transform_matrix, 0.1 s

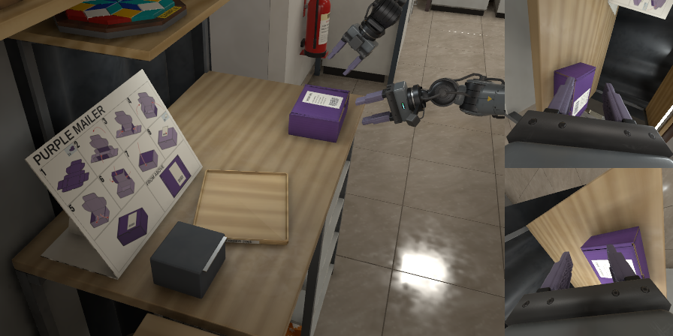R 404 -182 149, 52 -18 -83, -66 53 -53, 60. L 392 99 133, 85 -32 -42, 40 -15 91, 50. Base. Camera 757 1249 771, -5 -81 -58, -100 5 1
right matrix: -0.536 -0.663 0.523 0.404 -0.830 0.527 -0.183 -0.182 -0.155 -0.532 -0.833 0.149; gripper: 0.060
left matrix: 0.353 0.395 0.848 0.392 0.936 -0.148 -0.320 0.099 -0.001 0.907 -0.422 0.133; gripper: 0.050
base: 0.000 0.000 0.000

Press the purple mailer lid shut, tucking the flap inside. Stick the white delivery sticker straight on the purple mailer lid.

right matrix: -0.563 -0.590 0.579 0.398 -0.802 0.560 -0.209 -0.209 -0.201 -0.582 -0.788 0.156
left matrix: 0.352 0.395 0.848 0.392 0.936 -0.149 -0.319 0.100 0.000 0.906 -0.422 0.133
